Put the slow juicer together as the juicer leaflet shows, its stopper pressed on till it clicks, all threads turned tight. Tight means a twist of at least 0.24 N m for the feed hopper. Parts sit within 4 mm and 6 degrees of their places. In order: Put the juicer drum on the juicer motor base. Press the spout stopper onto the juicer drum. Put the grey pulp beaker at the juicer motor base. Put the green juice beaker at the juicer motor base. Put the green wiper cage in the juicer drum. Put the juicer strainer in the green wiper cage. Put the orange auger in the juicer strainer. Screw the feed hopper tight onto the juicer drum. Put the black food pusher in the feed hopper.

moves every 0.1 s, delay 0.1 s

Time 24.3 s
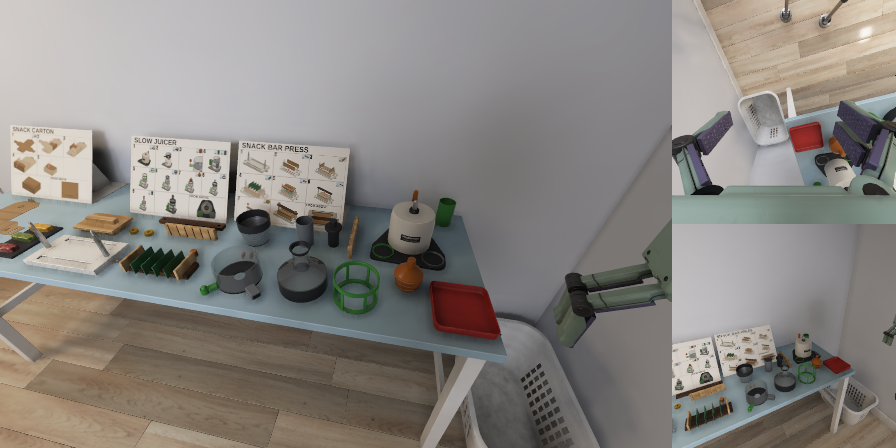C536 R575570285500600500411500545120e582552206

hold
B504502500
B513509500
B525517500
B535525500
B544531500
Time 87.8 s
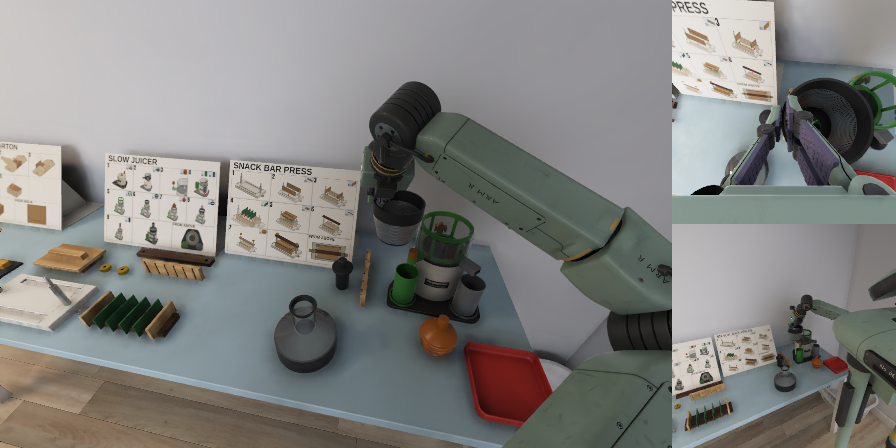C536 R525578377500580560600506493005e585565285

R552485494500506500500
R548488495500506500500
R542493495500505499500
R534499495500504499500
R521507497500503500500
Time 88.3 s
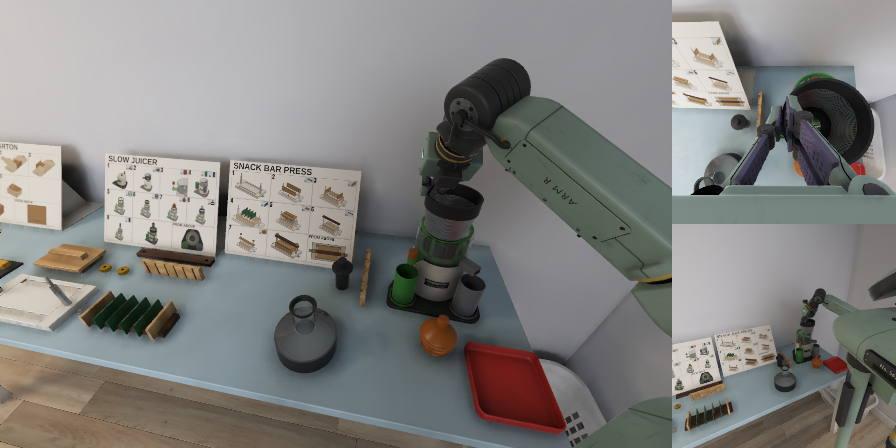C536 R550572374506580559598506483005e591566273

R510511499
R502508500
R500503500
hold
hold
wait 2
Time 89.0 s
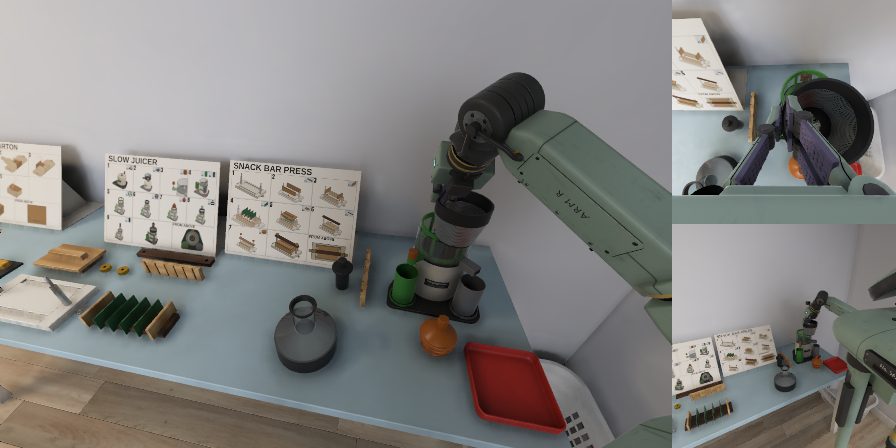C536 R554576373507580559598506481005e593569269

hold
R502500511
R504501522
R505501528
R505501528
R504502524
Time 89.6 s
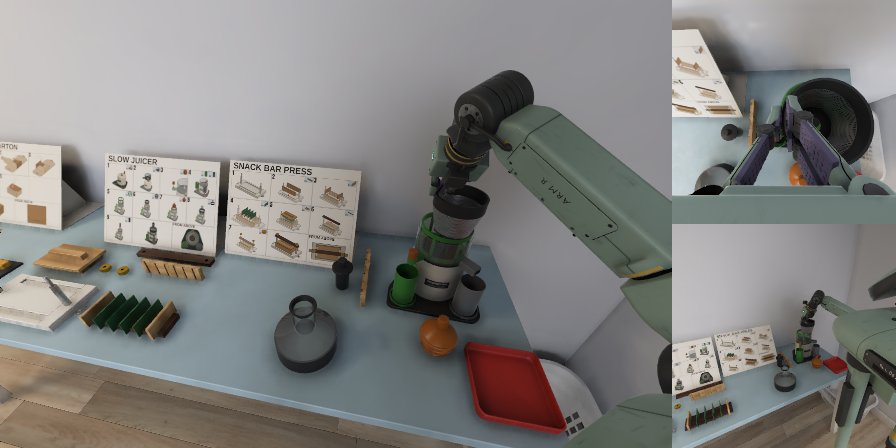C536 R556576382506581559598506481005e591568274

R503504520
R502506513
R501509507
R501512503
R500514501
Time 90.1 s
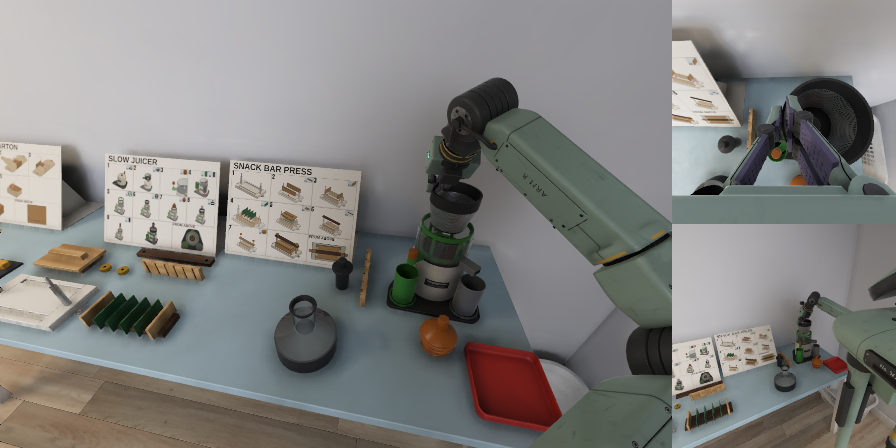C536 R557580390507580559598506481005e588569280

R500518500
R500522499
R500524500
R500523500
R500521500e503515498
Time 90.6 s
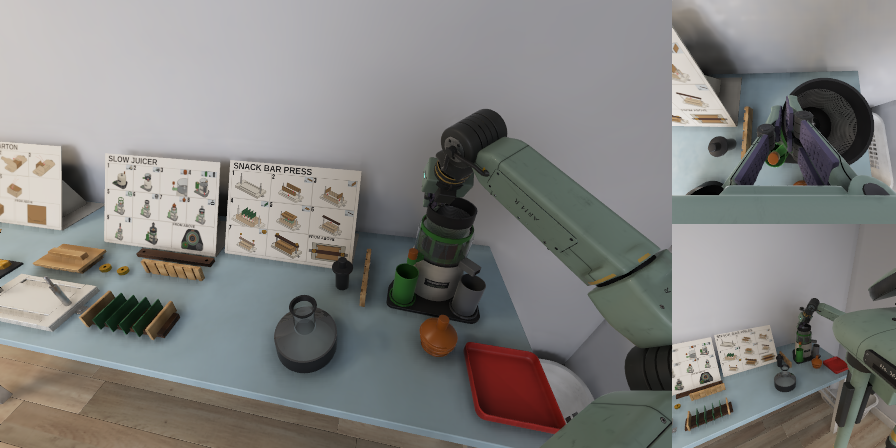C536 R557591390507580559598506481005e590575279

R500518500
R500514499
R500510499
R500506500
hold
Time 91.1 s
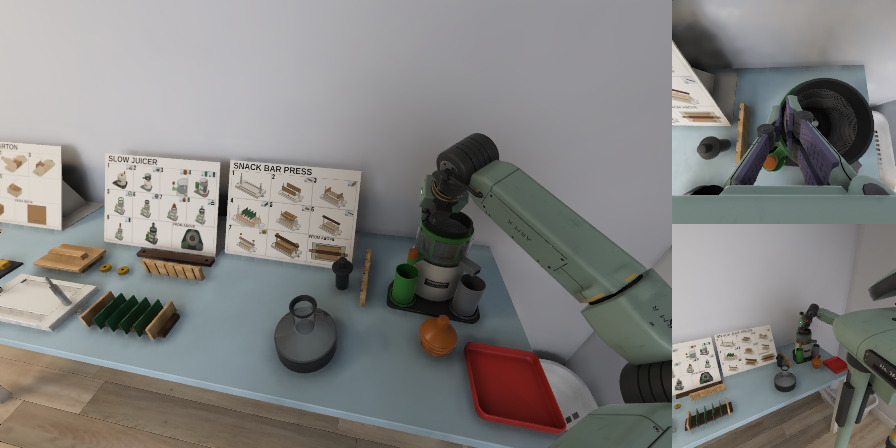C536 R557599390507580559598506481005e591580278

hold
R500501500500500500515
hold
hold
hold
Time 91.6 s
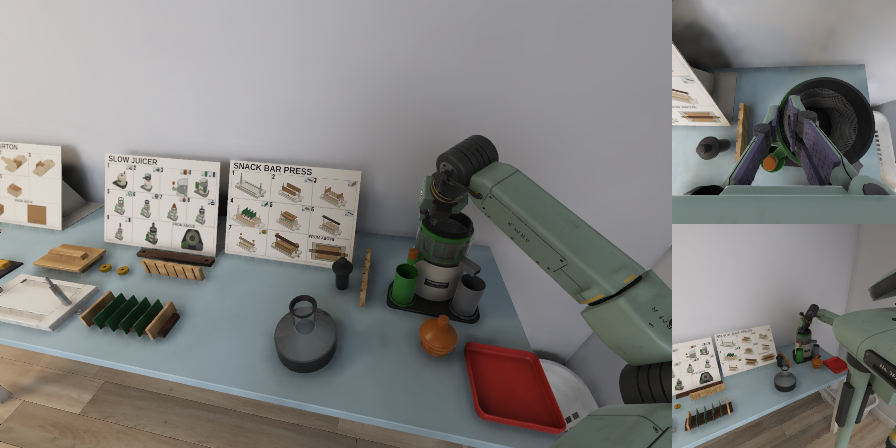C536 R557599390507580559598506481015e591581278

hold
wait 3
R500489500
R500477498
R500473487500501499500
R501479475499503499540
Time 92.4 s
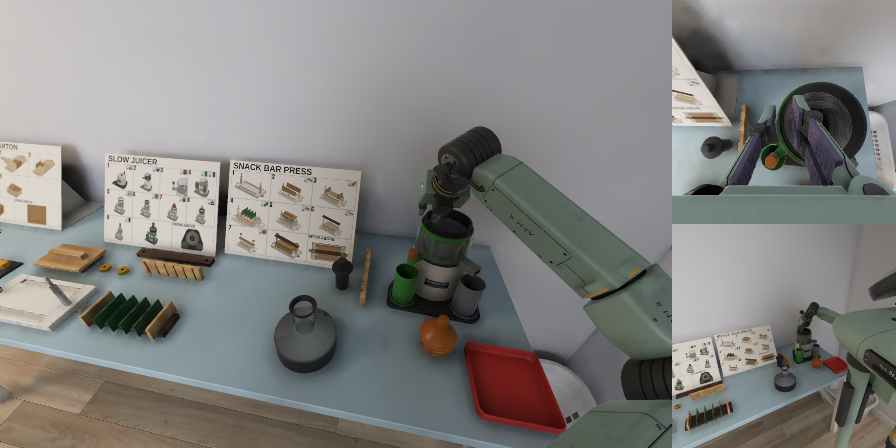C536 R557594390507580559598506481021e591578278

R502498465498506500540
R502519460497508500540
R502531458497509499540
R501533458497510499540
R501533458496510500535
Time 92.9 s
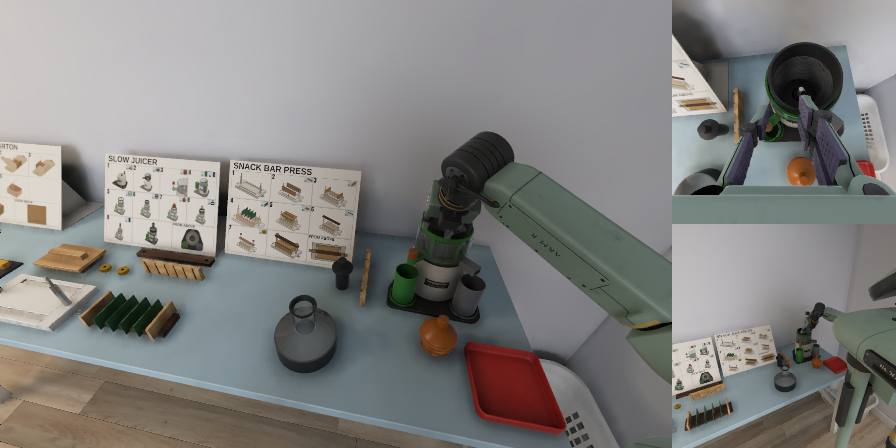C536 R558596372515582556595504470041e595577266

R501534458496509500500
R501533460496509500500
R501531462496509500500e505516477
R501527467497508500500e503512480
R501522473498506500500e502510482
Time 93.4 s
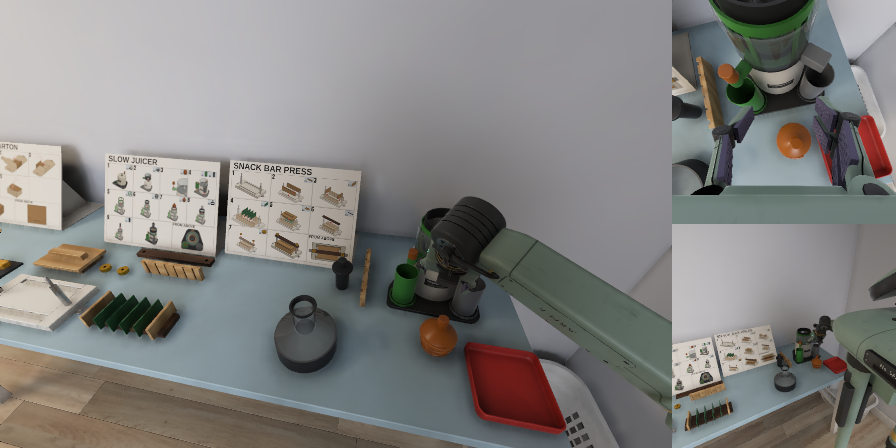C536 R558613350524584548589501454076e598583252

R501517479498504500500
R500511486
R500506493
hold
hold
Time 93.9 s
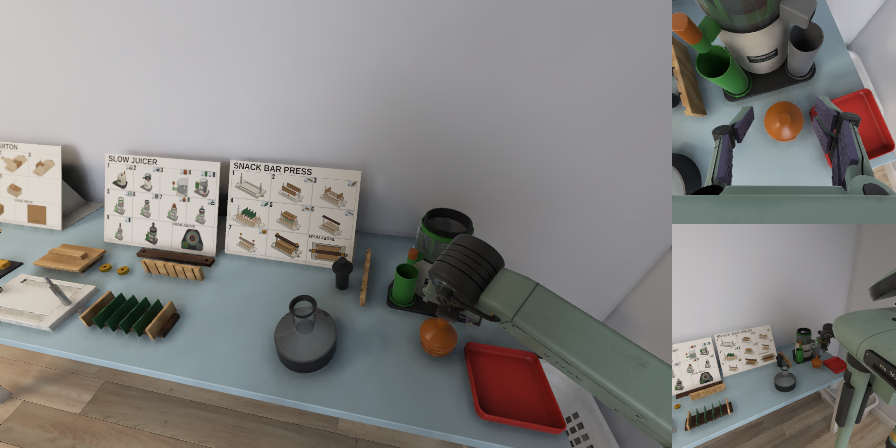C536 R559621340527585545586500449076e599587245

hold
hold
R500508499500500500460
R500516499
R500520499
R500520500
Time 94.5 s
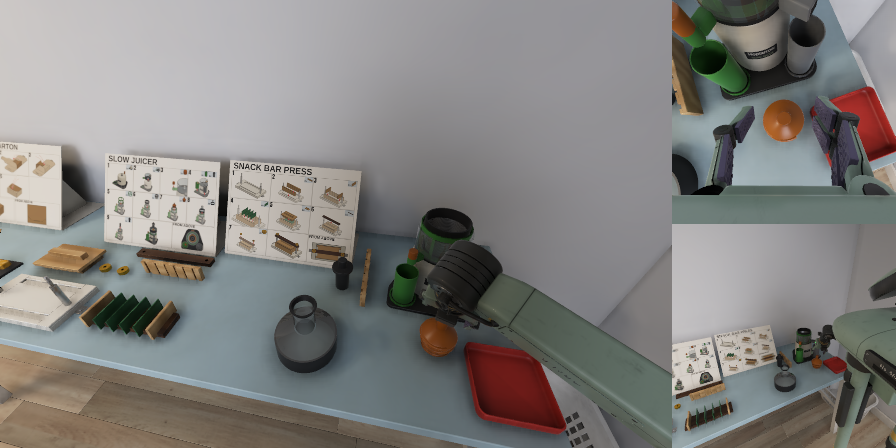C536 R559624340527585545586500449072e599589244

R500516500
R500511500500500500460
R500507500500500500460
R500504500500500500461
R500502500
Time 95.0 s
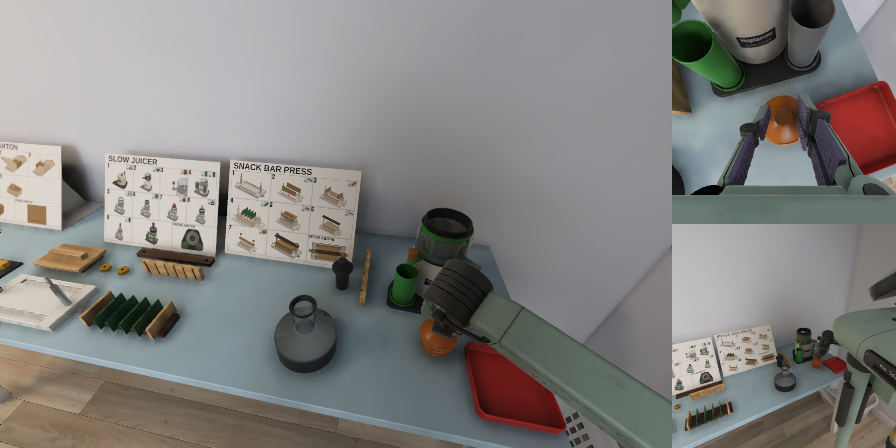C536 R559632340527585545586500449030e599593243

hold
hold
R500489499
R500476499
R500462500
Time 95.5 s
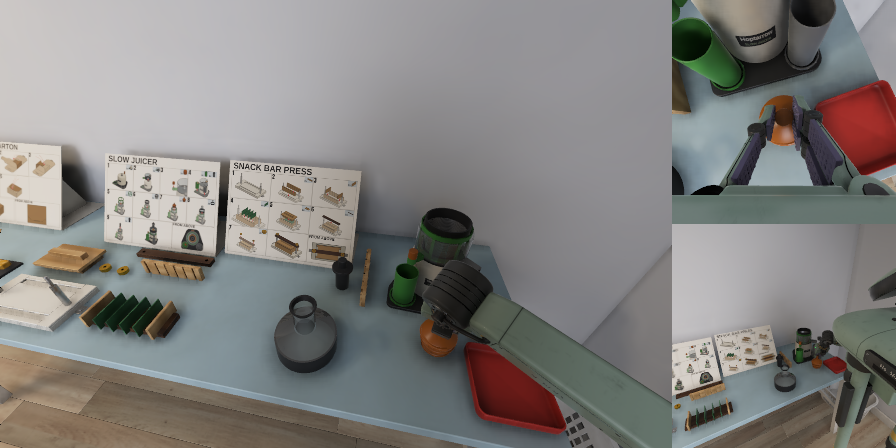C536 R559631340527585545586500449021e599592243

R500454501
R500449501500501500500
R500446500
R500445500
R501446502500501500500e493456500
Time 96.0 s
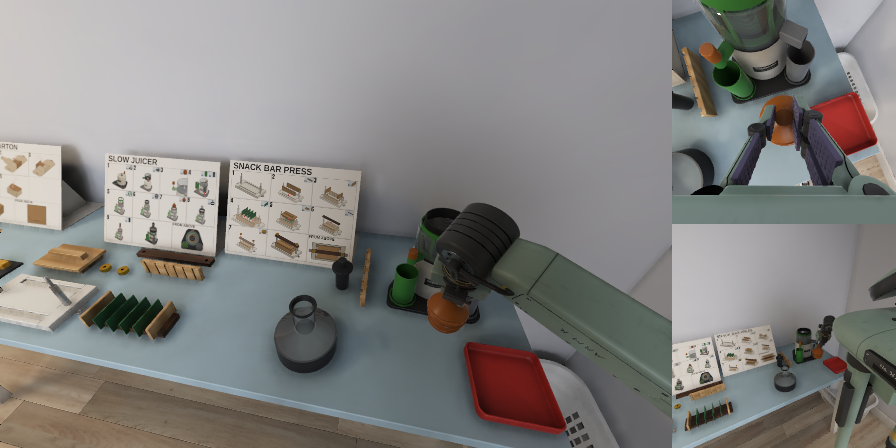C536 R559607340527586544585500448021e598579246

R502448508e490453503
R502448515501501499500
R504457526
R507465537
R508473546500501500500
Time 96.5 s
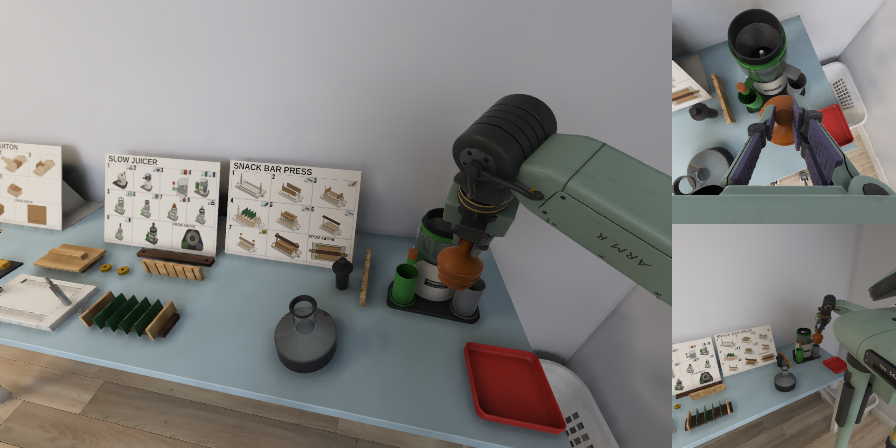C536 R560580346528586544585500447021e594559252

R508481548
R508486550502501499500e487497541
R508490548502501499500e487501540
R507496542e488501533
R506501532
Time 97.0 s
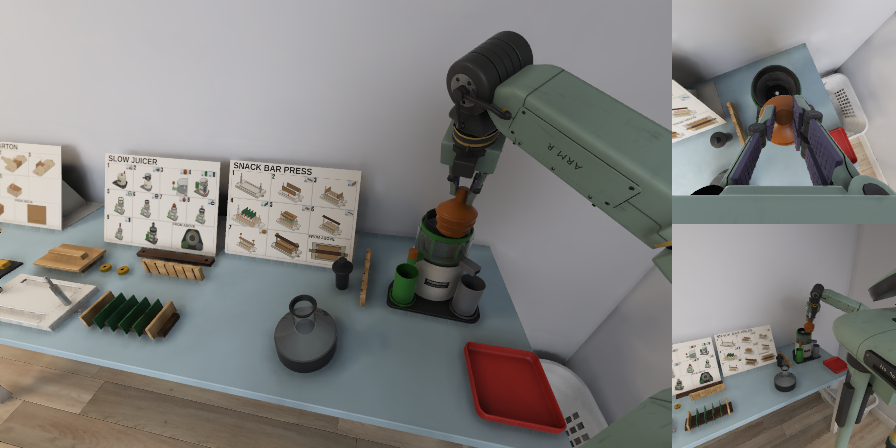C536 R564569372528586543584500445021e586553273

R504507520
R502512510
R500509503
R500503500500501500500
hold
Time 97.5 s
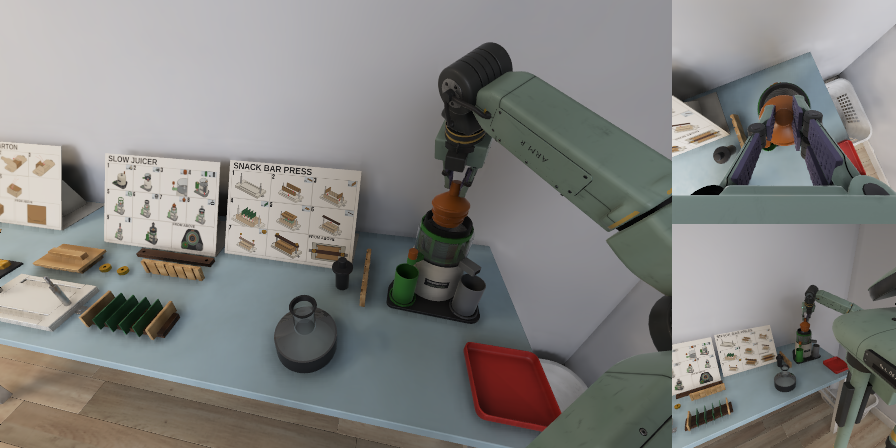C536 R566573381528585544584500445021e584555279

hold
hold
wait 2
R507502509
R512505517
R510509516
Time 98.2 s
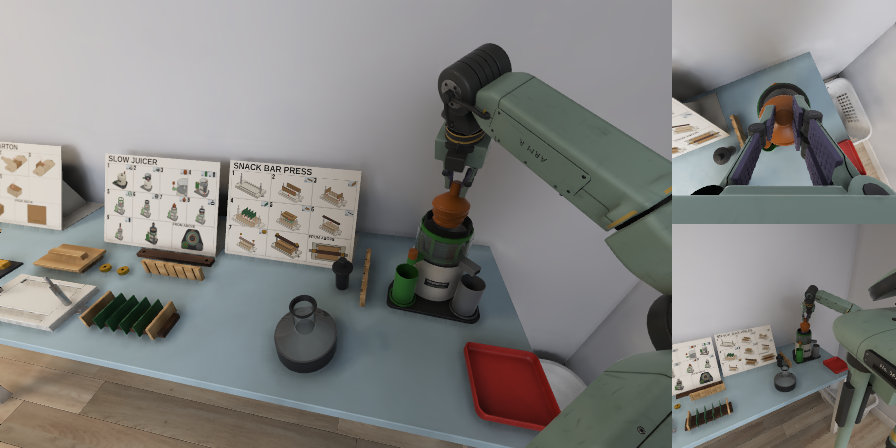C536 R567573383529585543583500445021e584555280

R505510509500499499500
R502512503
R500514500500500500500
R500519500
R500523500
